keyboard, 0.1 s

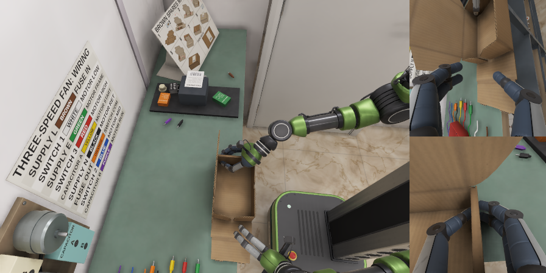R 44 820 400, -81 58 12, 12 -3 99, 3, tips 0 -13 143, 12 8 146, -12 8 146. L 97 766 119, -56 48 68, 54 83 -13, 53, tips 0 36 146, 12 -35 147, -12 -34 147. Base. Camera 1706, -3 85 53, 100 4 0

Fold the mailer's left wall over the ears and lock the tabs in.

R> x3 L> d2 f3 s4 i3 q3 l2 x7 thumb 0 -2 0 index 0 3 0 middle 0 3 0
